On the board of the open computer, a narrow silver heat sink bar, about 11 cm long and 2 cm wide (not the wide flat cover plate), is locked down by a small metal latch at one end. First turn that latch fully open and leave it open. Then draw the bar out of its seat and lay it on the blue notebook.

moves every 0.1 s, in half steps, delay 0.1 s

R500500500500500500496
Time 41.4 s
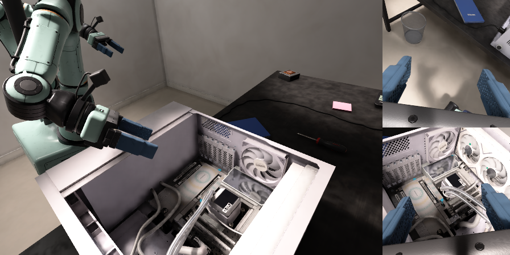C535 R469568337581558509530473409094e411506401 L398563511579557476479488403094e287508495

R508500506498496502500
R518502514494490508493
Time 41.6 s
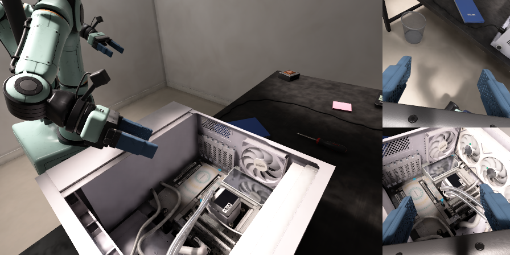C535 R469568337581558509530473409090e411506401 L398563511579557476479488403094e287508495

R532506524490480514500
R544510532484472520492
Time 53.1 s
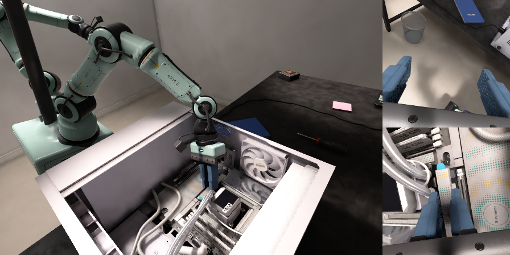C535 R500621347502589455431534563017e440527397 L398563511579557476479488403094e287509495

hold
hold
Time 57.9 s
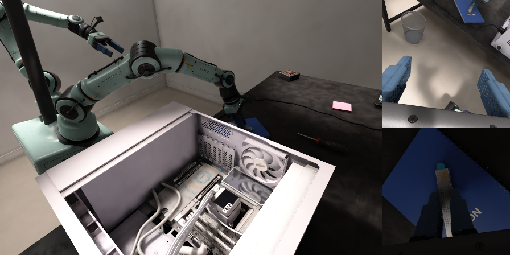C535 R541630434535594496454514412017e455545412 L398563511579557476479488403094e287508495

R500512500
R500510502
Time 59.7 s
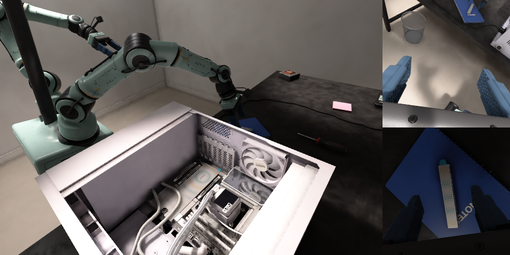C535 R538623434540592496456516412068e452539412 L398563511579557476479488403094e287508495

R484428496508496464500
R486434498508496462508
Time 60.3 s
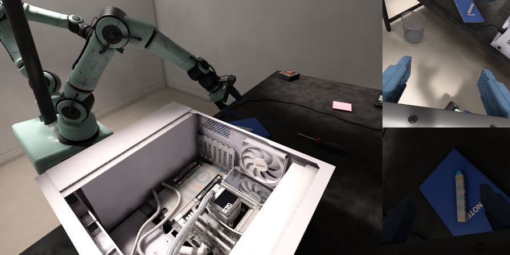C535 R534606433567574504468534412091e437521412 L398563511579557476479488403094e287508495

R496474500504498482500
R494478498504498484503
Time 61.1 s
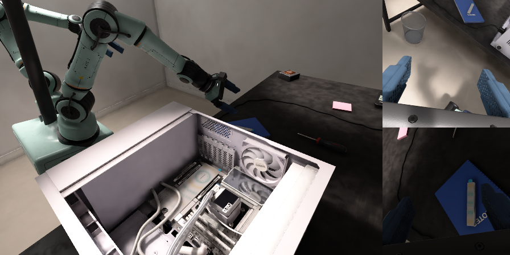C535 R533599433578562509476543413094e431516410 L398563511579557476479488403094e287508495

hold
hold
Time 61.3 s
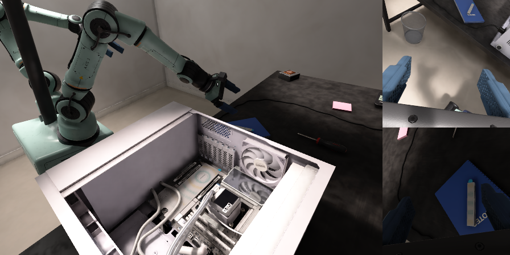C535 R533599433578562509476543413094e431516410 L398563511579557476479488403094e287508495

hold
hold
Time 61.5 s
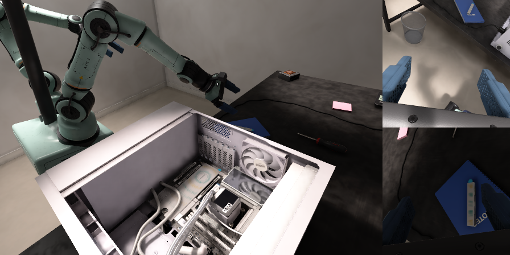C535 R533599433578562509476543413094e432516410 L398563511579557476479488403094e287508495

hold
hold
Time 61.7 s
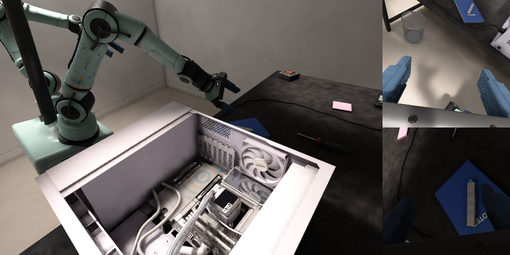C535 R533599433578562509476543413094e432516410 L398563511579557476479488403094e287508495

done
